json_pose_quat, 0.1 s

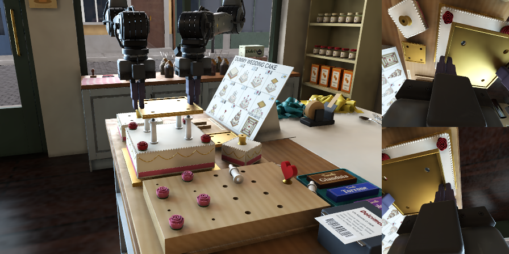R 513 -151 958, 0 0 -100, 20 -98 0, 6. L 482 6 959, 0 0 -100, 20 -98 0, 6. Base. Camera 1390 -99 1182, -94 10 -32, 11 99 0
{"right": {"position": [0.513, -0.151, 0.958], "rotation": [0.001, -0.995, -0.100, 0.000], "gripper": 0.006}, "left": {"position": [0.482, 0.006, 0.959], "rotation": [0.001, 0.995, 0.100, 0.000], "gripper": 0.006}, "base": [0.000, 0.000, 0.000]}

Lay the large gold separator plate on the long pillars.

{"right": {"position": [0.514, -0.152, 0.950], "rotation": [0.000, -0.995, -0.100, 0.000], "gripper": 0.000}, "left": {"position": [0.483, 0.006, 0.951], "rotation": [0.000, 0.995, 0.100, 0.000], "gripper": 0.000}}
